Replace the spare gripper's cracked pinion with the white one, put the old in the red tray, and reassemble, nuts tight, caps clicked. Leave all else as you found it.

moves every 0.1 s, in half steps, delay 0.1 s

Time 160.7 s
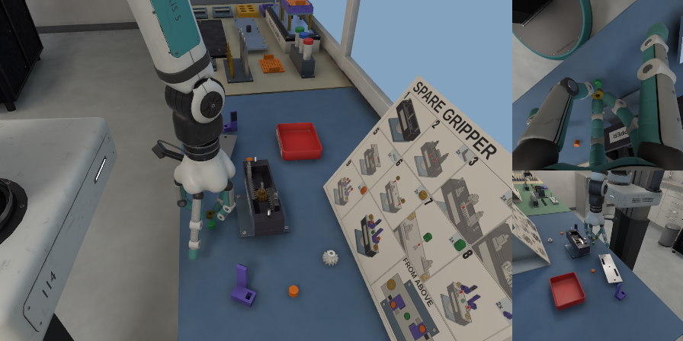C539 R472626371500600500599500514013t500486646i595469643m509512646r492511647l401468640e448467347

R499524498
R499522498
R499512498
hold
hold
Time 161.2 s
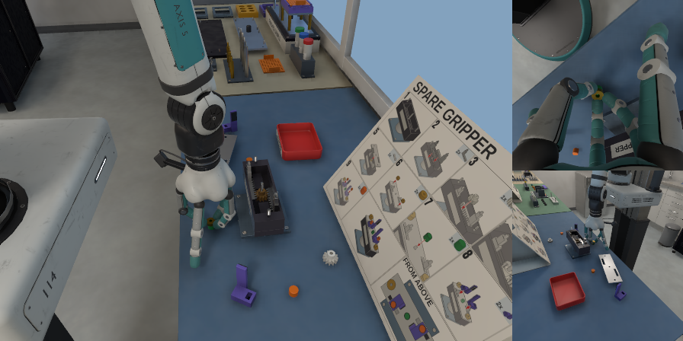C539 R472631371500600500599500514013t500486646i595469643m509512646r492511647l401468640e451470350

hold
Rt500503499i502499499m499497499r502498499
Rt500499500i501500500m500499500r500499500
Rm500501500r500501500
Rm500501500r500501500
Rt500499500m501501500r499501500
Ri502499499m501501500r499502500l499500499
Rt500495500i505498496m503504500r496505500l497499498
Rt500495500i510496493m503504500l492497494
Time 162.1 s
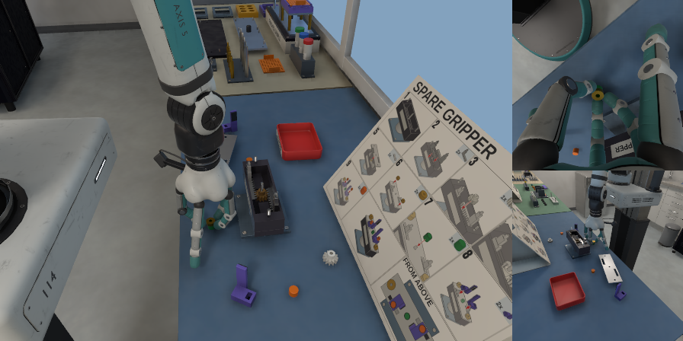C539 R472631371500600500599500514020t500482647i595469643m511515647r490514647l400467640e451470350

Ri514495490r497504500l492497493
Ri512496490
Ri508497493l496499497
Ri507498494
R499492498l495499496
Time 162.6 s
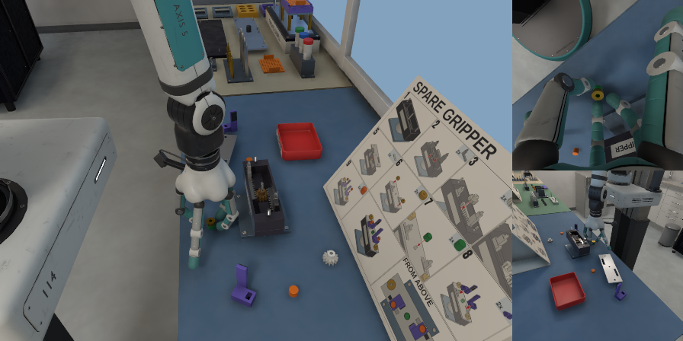C539 R472631371500600500599500514028t500478647i610464632m513518647r487518647l394465635e451470350

R499478498i503499497
R500462497500506500500l496499497
R503450497500516500500l496499496
R511442501500536500500
R524436506500564500500l496499496
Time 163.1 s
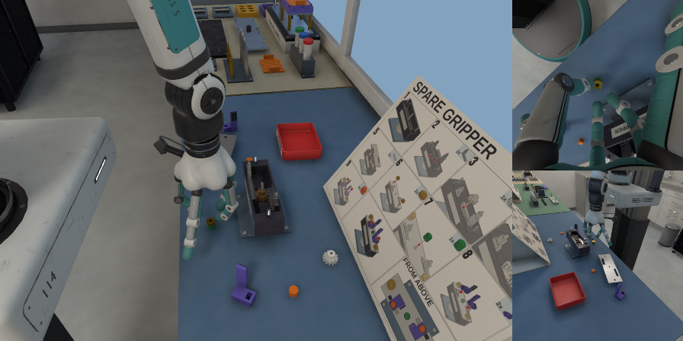C539 R473621371500600500600500500028t500478647i613463629m513518647r487518647l390465632e444464343

R536436512500582500500
R541444515500590500500
R544452515500594500500
R548458514500594500500
R551462515500590500500
